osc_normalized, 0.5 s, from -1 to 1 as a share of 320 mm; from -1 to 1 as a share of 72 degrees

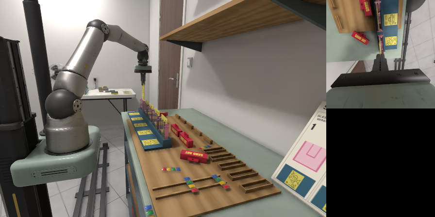R 409 470 235, 0 0 -100, -100 -4 0, 0. Base. Camera 219 -665 364, 28 93 -26, 96 -28 3

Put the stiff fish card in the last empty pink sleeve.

[0.003, 0.001, -0.120, 0.000, 0.000, 0.000, 0.99, 0.000, 0.000, 0.000]
